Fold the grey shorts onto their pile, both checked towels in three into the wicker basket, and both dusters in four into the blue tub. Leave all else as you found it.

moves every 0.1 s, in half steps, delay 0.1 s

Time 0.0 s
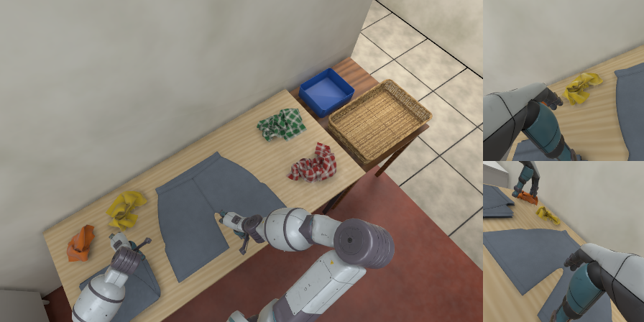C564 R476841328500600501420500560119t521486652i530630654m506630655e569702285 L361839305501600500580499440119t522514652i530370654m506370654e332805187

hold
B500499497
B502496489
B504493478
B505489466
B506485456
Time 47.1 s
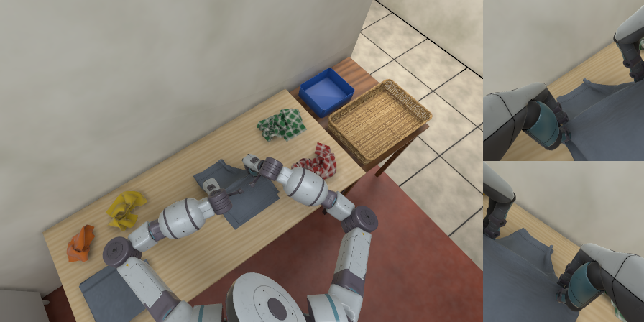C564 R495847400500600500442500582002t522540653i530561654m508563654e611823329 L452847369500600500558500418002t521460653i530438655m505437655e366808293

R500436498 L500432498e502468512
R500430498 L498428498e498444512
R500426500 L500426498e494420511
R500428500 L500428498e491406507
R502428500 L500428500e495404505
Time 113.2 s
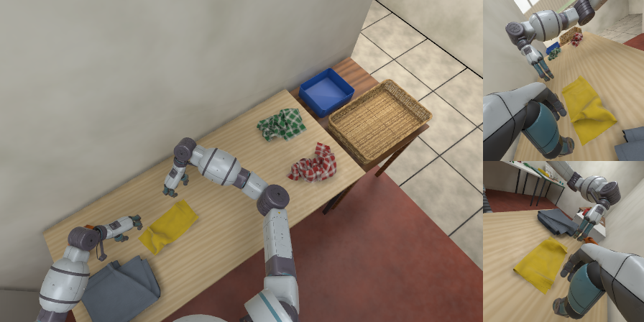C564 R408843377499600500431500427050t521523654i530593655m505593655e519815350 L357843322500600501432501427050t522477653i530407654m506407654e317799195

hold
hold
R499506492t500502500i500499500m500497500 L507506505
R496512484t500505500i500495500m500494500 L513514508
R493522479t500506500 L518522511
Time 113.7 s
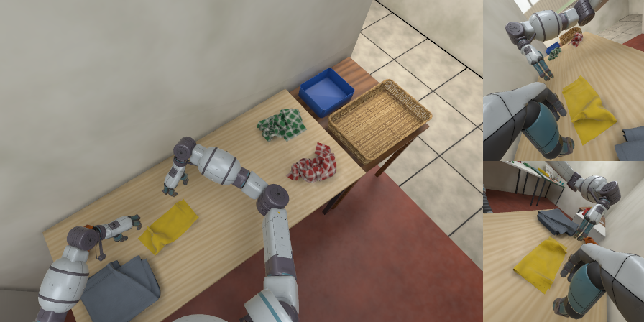C564 R407843377500600500431500427048t521524654i530593654m505591655e518815350 L357844322500600501432500427050t522477653i530407654m506407654e317799195

R490526477498500500500t500505500i500495500m500495500 L521526515
R490530473t500503499i500498500m500498499 L525530518500500498500
R490532471t501513497i500492498m501495498 L529530520
R490532471t500501500i500498500m501500500 L527530518
R490528473498500502500t500506499i500496500m500498500 L525528516
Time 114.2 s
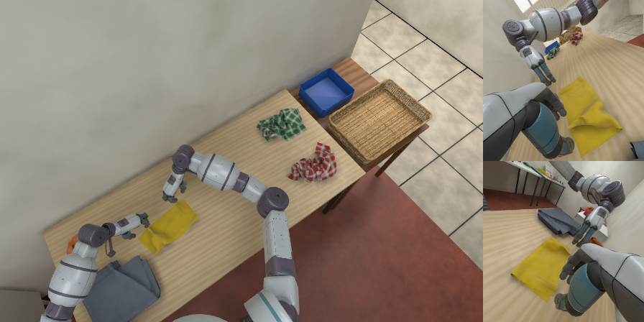C564 R405851370500600500431500427028t522535652i530584653m506584653e519819349 L364851326501600500432501427050t522477653i530407654m506407654e318803200

R490528475t499494501i500502501m500502501 L522528515502500500500e507510517
R493526479 L520528513e506510513
R493524483 L518526511e506510513
R494524485 L516524510e503508510
R494522489498500502500 L511520508
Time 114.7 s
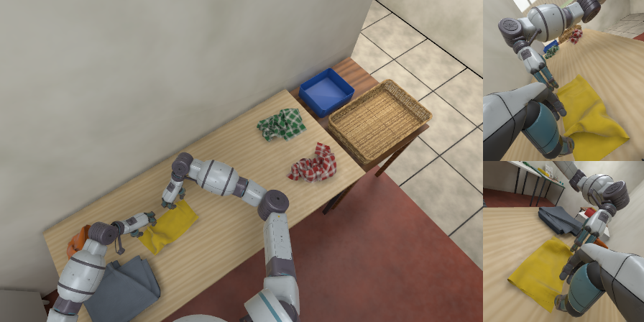C564 R402858364499600499431498427035t521531653i530585654m506586655e519824347 L369858330501600501432501427050t522477653i530407654m506407654e320806204

R497522492 L509520507
R497520496 L507520505
R497520496 L505518503
R498518498 L503518504
R498516498 L503518504
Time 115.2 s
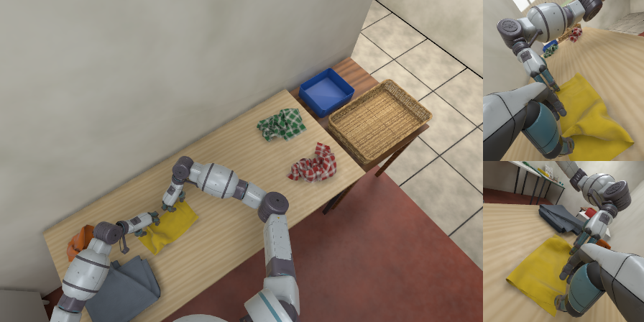C564 R401863362498600498431497427035t521530653i530585654m506586655e519827346 L371863332501600501432501427050t522477653i530407654m506407654e321808206

R498514498 L503516504
R500514498 L503514504
R500512498e500498500 L503512504
R498510498 L505510503
R498508498 L505510503
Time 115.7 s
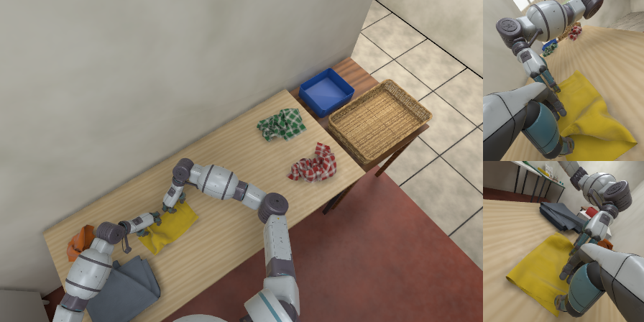C564 R401867362498600498431497427035t521530653i530585654m506586655e519828345 L372867333501600501432501427050t522477653i530407654m506407654e322810207

R498510498 L505510505
R498508498 L505508505
R497506496 L505506505
L505506503
R498502498 L503502504
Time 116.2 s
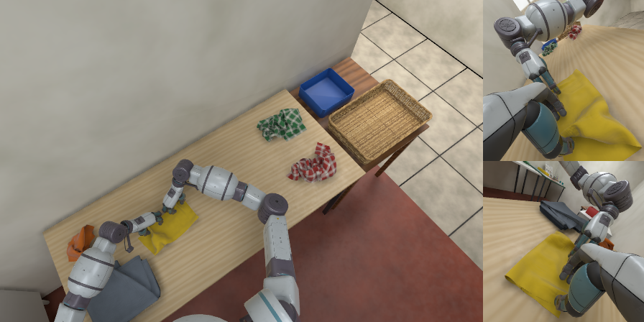C564 R400869361498600498431497427035t521530653i530585654m506586655e519829345 L374869334501600501432501427050t522477653i530407654m506407654e323811208

hold
L500500502
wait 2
R500502500 L500502500
R500504500 L500504500
R500504500 L500506500
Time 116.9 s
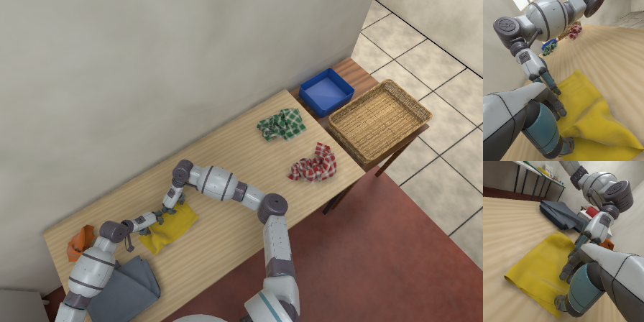C564 R400869361498600498431497427035t521530653i530585654m506586655e519829345 L374870334501600501432501427050t522477653i530407654m506407654e323812209

R500504500 L500506500
hold
hold
hold
R502502502t501498500i500502500m500502500 L498502498t500502500i500498500m500499500
R505502503t501494500i500506500m500505500 L495502497t500506500i500495500m500495500
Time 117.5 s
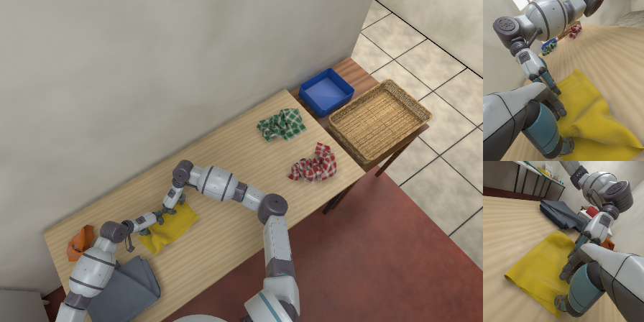C564 R400870361498600498431497427035t521530653i530585654m506586655e519829345 L374871334501600501432501427050t522477653i530407654m506407654e323812209

R505502505t501491500i500507500m500507500 L495502495t499511500i500492500m500492500
Rt500490501 L495502495t500515500i500490500m500490500
R503502504t500492501i500503500 L495502495t500518499i500489500m500489500
R503502506 L495502495t500519499i500489500m500488500
L495502497t500510500i500489500m500486500
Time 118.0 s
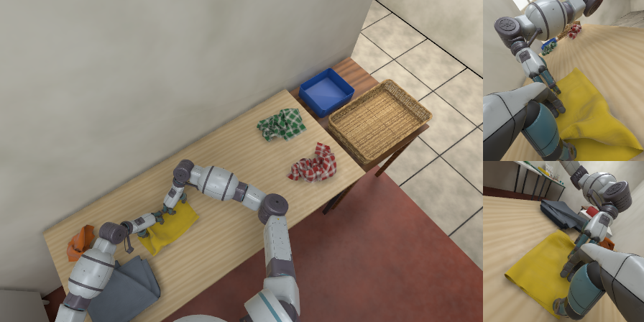C564 R401870362498600498431497427050t521522653i530593655m506593655e519829345 L373871333501600501432501427077t521492653i530395654m506395654e323812208

L495502497t500506500i500489500m500484499
L495500497t500502501i500492500m500486499
Rt500499500 L497500496m500490499
L497500496m500497500
Rt500500499 L495500497m500504501
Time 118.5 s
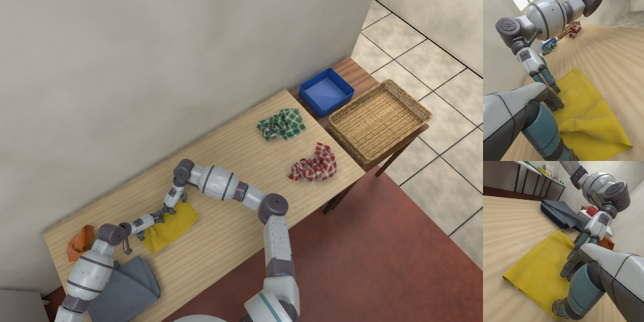C564 R401870363498600499431498427053t521520654i530593655m506593655e519829345 L372871332501600501432502427108t521505653i530380655m506374654e322812206

Rt500501500 L495500495t501495501i500504501m500504501
Rt500501500 L495502495t501488502i500509502m500506501
Rt500504500i500497500m500498500 L495502495t501481502i500513502m500506501
R500502500t501510499i500494499m500496499 L495502497
Rt501515498i500491499m500495499 L495502497t500491500i500504500m500503500
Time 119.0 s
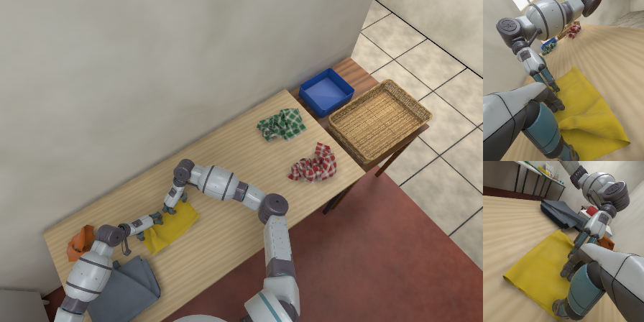C564 R401870363498600499431498427051t521521653i530593655m506593655e520829345 L370871330501600501432501427091t521495655i530389656m506380655e322812205

Rt500510499i500494499 L495504497t500499499i500499499
Rt500503500m500497500 L495504495502500498500t500504499i500497499
Rm500497500 L495504495t500505499
Rt500498501i500500501 Li500499499m500502499
Lt500504499i500499499m500501499
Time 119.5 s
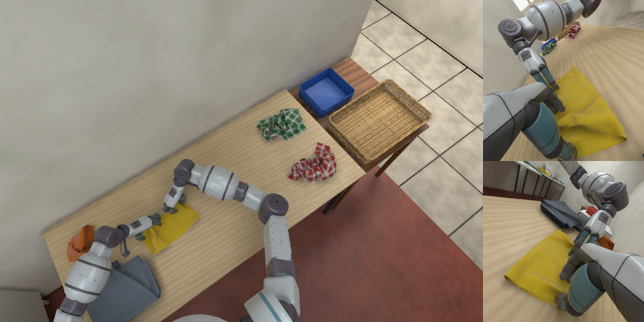C564 R401870363498600498431497427032t522533652i530585653m506587654e520829345 L370871329501600501432502427084t521490654i530390656m506383655e322812203

Lm500501500
Rm500499500 Li500500499m500501500
Rm500499501 Li500501500m500502500
Rt499498500 L498500500
L500492500504500497500i500499500
Ri500499500m500499500 L500482500507500493500t500502500i500498500m500502500e496498486
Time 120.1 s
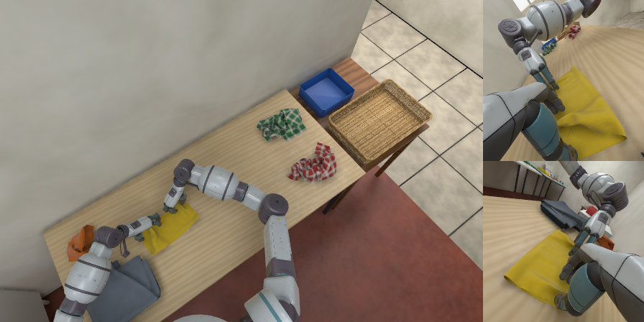C564 R401870363498600498431497427033t522532653i530585654m506585654e520829345 L369871329501600501432502427086t521494654i530391655m506385654e322812203

L502480502509500491500t500503500i500497500e496498484
L503484506509500493500
L507490509509500493500
L510494511507500493500
L514496514507500493500
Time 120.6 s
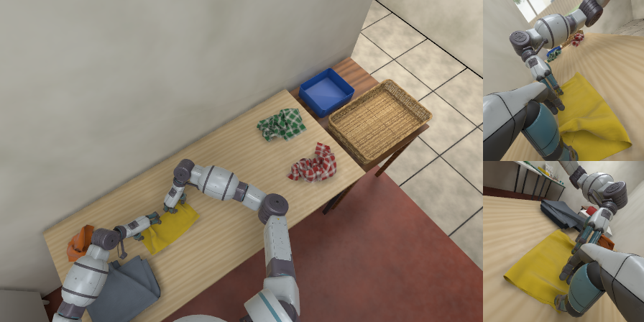C564 R401870363498600498431497427033t521531653i530584654m506584654e520829345 L370866331508599509432512427089t521497654i530388655m506387654e321813200

L517494518507500493500
L519496517507500493500
L517500518507500495500
L517504518
L515504516
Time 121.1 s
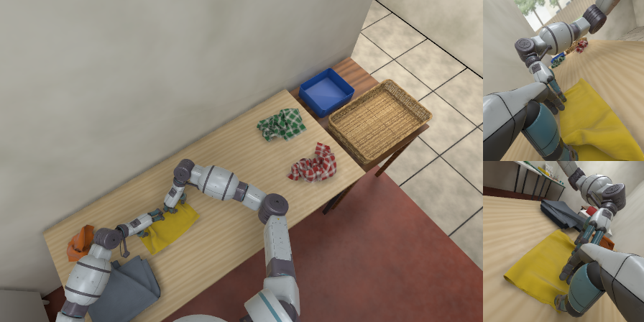C564 R401870363498600498431497427033t521531653i530584654m506584654e520829345 L375865335514598515433520428089t521497654i530388655m506387654e322816201

L512504514
L510506511
L507510507
L505512503m500495501
L504512501m500494501
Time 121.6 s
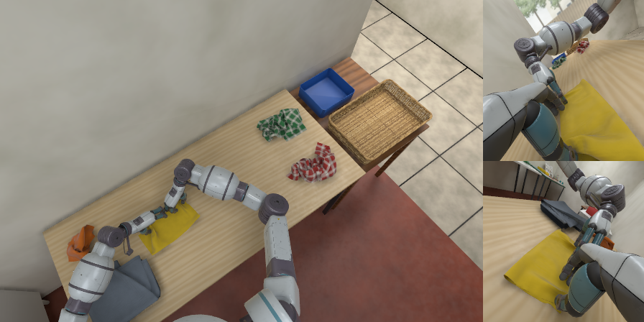C564 R402870363498600498431498428030t521531653i530584654m506580654e520829345 L377867338514598516434521428087t521497654i530388655m506392654e324818204

L504510501m500493501
Rt500499501 Lm500493500
L504504501498502500500m500492499
hold
Rt501500500i500499500m499502501 Lm500492499
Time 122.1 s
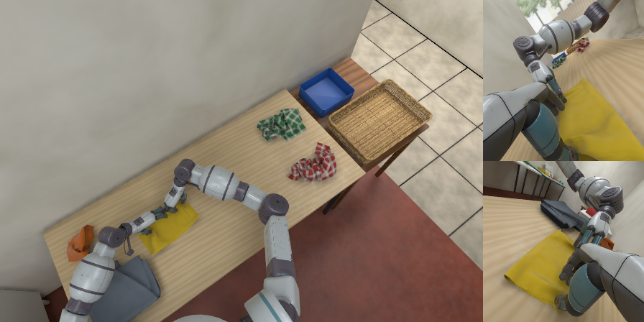C564 R402870363498600498431497428030t521532653i530584654m506580654e520829345 L377868338515598516434522428088t521497654i530388655m506390655e324819204

hold
Ri500498500 L504504501m501492499
Rt500501500 L502504500t501501499
L499504496
Rm500502500 L497502492m501493500e497496494
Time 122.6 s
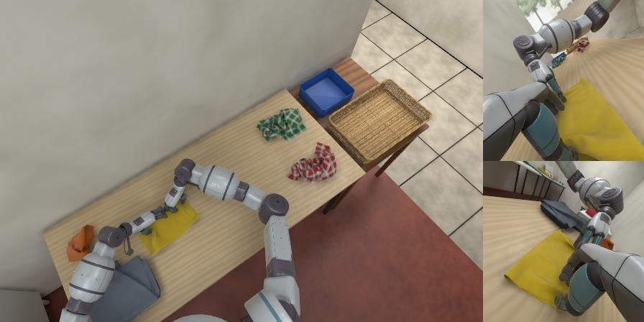C564 R402870363497600498431497427028t521532653i530582654m506579654e520830345 L377868338514598515434521428088t521496653i530388655m505387654e324818204

L495502491e495492491
R498502498 L492502489t501502500
L490502487m501498500
L488502488m500502500
L488502490t500502501m500505500
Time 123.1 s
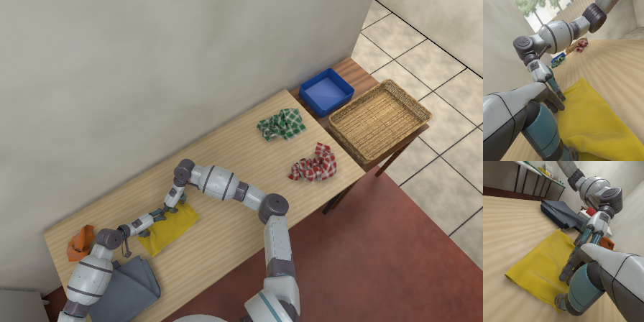C564 R402870363498600498431497427029t521532653i530582654m506581654e520830345 L375868335514598515433521428092t522496653i530388655m506381654e323817202

L490502489m499505500
L490502489
L488504488t499504500
L486504488m500501500
L486504488t499505499
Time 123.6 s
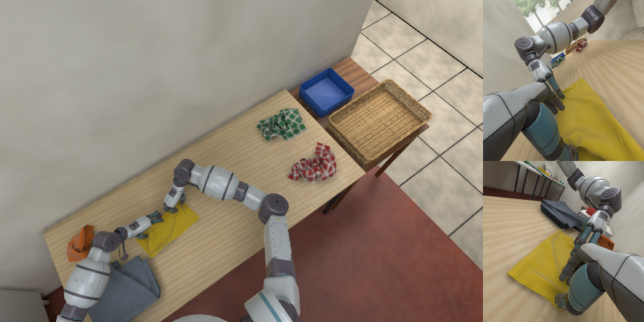C564 R402870363498600498431497427027t521534653i530582654m506581654e520830345 L373868332514598515433521429088t522495654i530388655m505386654e322817199

L488504488
L488504488
L488504490t500505499
L491504491t500505499
Ri500499500 L493504493
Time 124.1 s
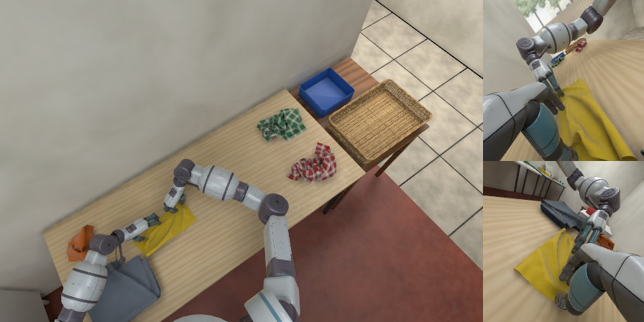C564 R401870363498600498431497427028t521534653i530582654m506581654e520830345 L370868329514598515433521428089t521497653i530388655m506387654e321817195

L495504495
hold
hold
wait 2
R500488500 L500490500t500496500i500503500m500504500
R500472500 L500478498t500492500i500507500m500507500
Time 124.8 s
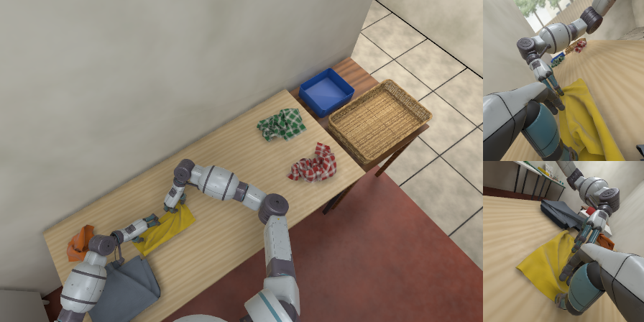C564 R401870363498600498431497427028t521534653i530582655m506581654e520830345 L369868329514598515433521428090t521497653i530388655m506387654e321817194

R500460500500502502500 L500464498502500502500t500488500i500510500m500510500
R504456499503506504500t500499500i500502500m500503500 L500458498503498504500t500488500i500510500m500510500e491474497
R509456503505510507500t500495500i500506500m500506500 L498456498503498506500t500488500i500510500m500511500
R513456506506512511500t500492500i500509500m500509500e541486504 L493458495503496508500t500501500i500501500m500501500
R518460509504512512500t500491500i500509500m500509500 L488462490503496508500t501493500i500506500m500503500
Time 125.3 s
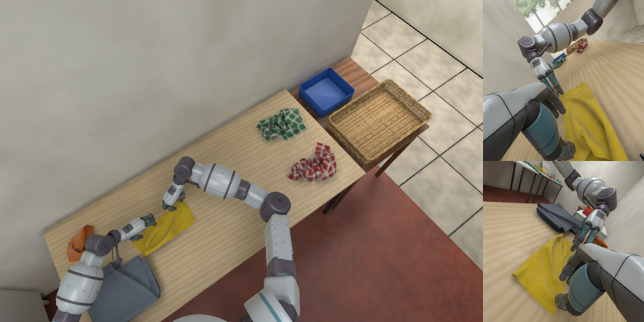C564 R402860363495600501429497430032t521532653i530584655m506584654e523827346 L368859328511598517433520428062t521483653i530401655m506401654e319812193

R522460513506514511500 L482460487503496508500t500501500i500502500
R529466516506514511500 L477464483503496510500t500497500i500505500m500505500
R534466521506514511500 L471466482503496510500t500497500m500501500
R538468525506514511500 L467466481503496510500t501483498i500512498m500505499
R542470526506514511500 L462468477503496510500t500500501i500501500m500501500
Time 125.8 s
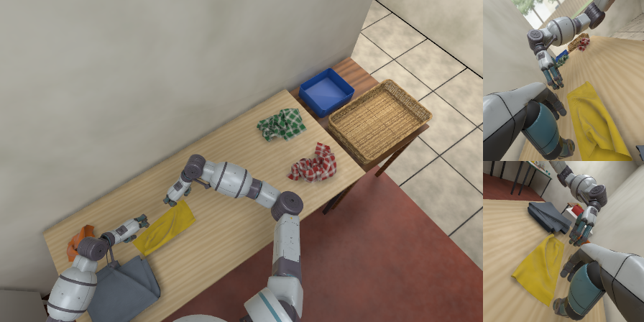C564 R408850367485599507421493439049t521523653i530593655m506593654e536824346 L363849325503598520435517426054t521480653i530406655m506405654e317806188

R547474529504512512500 L458470474503496508500t500501500i500499500
R550478533504512512500 L455474472503496508500t499506501i500495501m500500501e492474463
R543484530505512509500e559488491 L460480476503496508500t500502500e495478466
R534490523505508507500 L469486480503496506500m500501500
R518494513503504504500 L482494491501498504500
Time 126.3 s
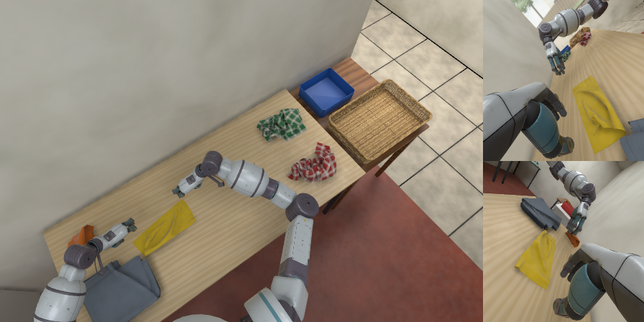C564 R420844375477596514415487449049t521523653i530593655m506593654e552823343 L352842319494597524436515424050t521477653i530408655m506407655e315801178

R507500505 L491500497
hold
hold
hold
hold
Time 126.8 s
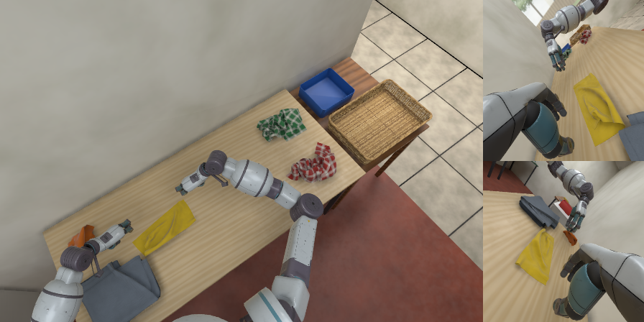C564 R422843377476596516414487450050t521523653i530593655m506593654e555822342 L349841318493597524437514424050t521477653i530407655m506407655e315800177

hold
L502498500
hold
hold
hold
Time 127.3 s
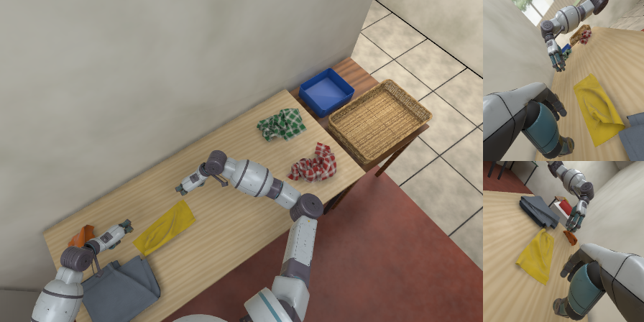C564 R422843377476596516414487450050t521523653i530593655m506593654e555822342 L350841317493597524437514424050t521477653i530407655m506407655e315800177

R494502499498506500500t500504500i500497500m500497500 L500502498500494498500t500496500i500504500m500504500
R488504498496514501500t500506500i500495500m500495500 L502502498500488498500t500495500i500506500m500505500
R481506497494520501500i500495500 L504502497497482496500t500495500i500506500m500505500
R477506495494526501500t500504500i500495500m500495500 L506500497497476496500t500496500i500505500m500505500
R473510494494532501500t500503500i500496500m500496500 L506502497495470497500t500496500
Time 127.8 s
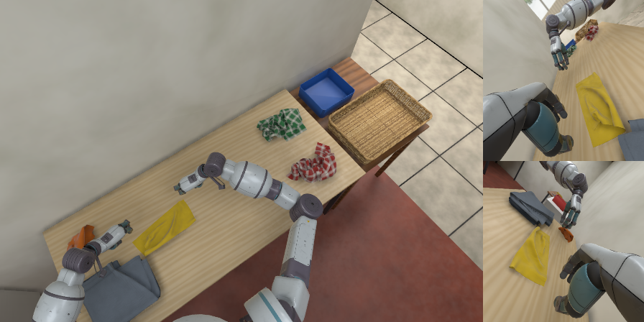C564 R419844376477596515409485461039t521528653i530588655m506588654e555822342 L350841317492597522445514418039t522472653i530414655m506412655e315800175

R473512494492534501500t500502500i500498500m500499500 L506504497495468497500t500497499i500503499m500501499
R473512496492534503500t501513497i500491498m500496499 L506506497495468497500t501487498i500509498m500504499
R473512498492536503500t500501500i500499500m500499500 L506506497497468496500t500501500i500501500m500500501
R475514496492536501500t500505499i500496499m500497499 L506506497497466496500t500495499i500503500m500502500e501496504
R477514495492536501500t500495502i500504501m500501501 L506506497495466497500t499505501i500495501m500499500
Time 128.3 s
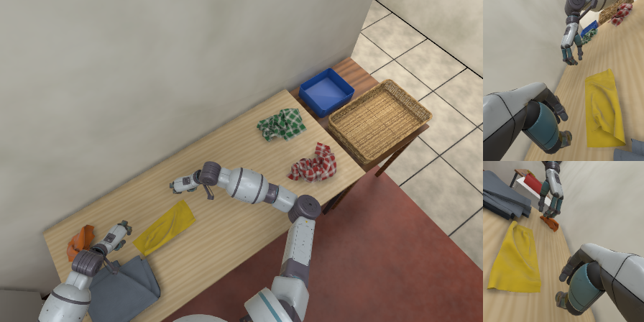C564 R412847375481597515402482492027t522536652i530581654m506584654e553825342 L351842316490598515472512405027t522465652i530420654m506416655e315800175

R479516495492536501500 L506506499495468495500
R479516497492534501500t500496501 L506510499495468495500
R481516497494534501500e486514498 L504508497495466497500
R483518496496534503500e486514498 L506508497495466497500
R483518496497532505500 L508508497497468496500
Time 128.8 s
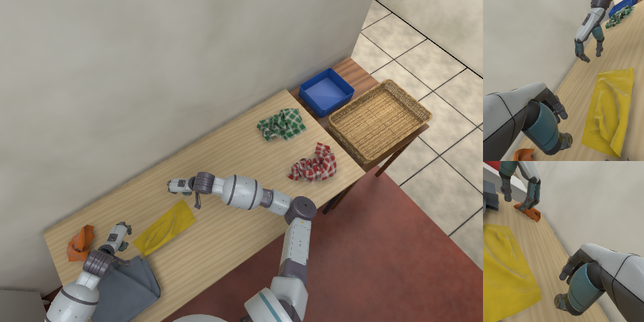C564 R407851375485598513405482525032t521532653i530584655m506584655e549828341 L352844315491599508503508400032t521468653i530416655m506416654e315800178

R485520496497530505500 L506510497499468496500
R485520496497530505500 L504512497499466496500
R485524494499530504500 L506512497499466496500e503506522
R487524496499530504500 L506514499499468496500
R490524498499530504500 L506514499499468496500
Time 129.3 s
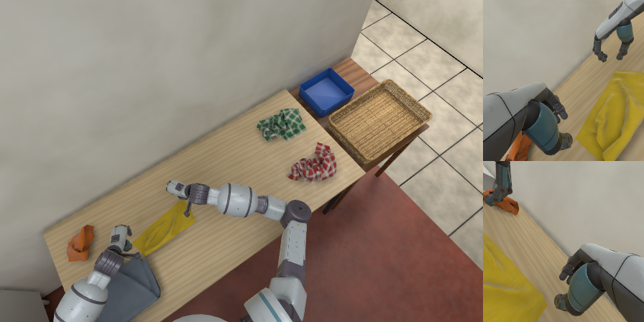C564 R403857374485598514417480551032t521532653i530584655m506584655e545835339 L354847314493600505534507406032t521468653i530416655m506416654e316804182

R491526497496530503500 L508516499497468496500
R492524499496530503500 L506516499497466496500
R496524499498522502500 L506518499499466496500
R498524498500514502500 L506518497500468498500
R500524498 L508516499500470498500e507512531
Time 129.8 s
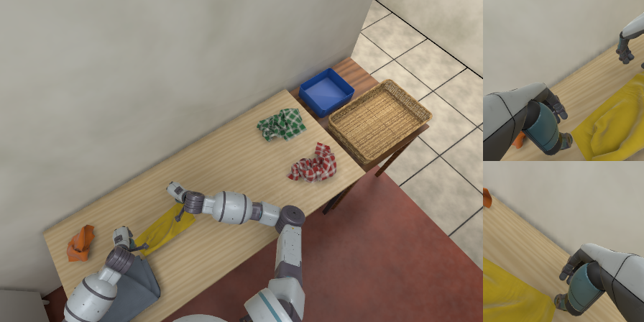C564 R401863373485598515432479570032t521532653i530584655m506584655e539844335 L356852313497600502561504421032t521468653i530416655m506416654e318808189

R502522500 L506514499499474496500e506508527
R502516500 L504512499500478498500
R500512500 L504510499498484498500
L502506500
L500502500500498500500
